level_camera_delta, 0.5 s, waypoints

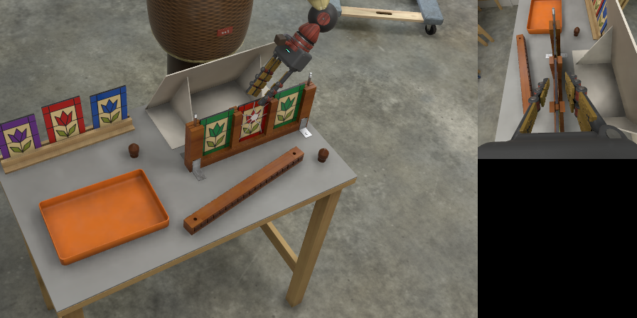R 165 1149 1255, -54 78 -33, -51 1 86, 36. Base. Camera 1354, 7 75 66, 100 -9 0

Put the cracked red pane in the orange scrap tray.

R487531493501500500500 B500500500
